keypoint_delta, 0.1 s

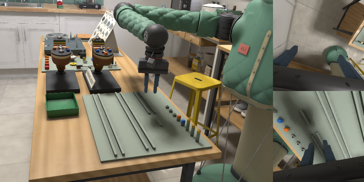R 82 391 957, -1 100 0, -100 -1 -5, 25. L 415 149 461, 0 100 0, -45 0 89, 110. Base. Camera 1306, 3 39 92, 100 -7 0

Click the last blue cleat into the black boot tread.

R551522468501499503502499498 L500500500 B500500500
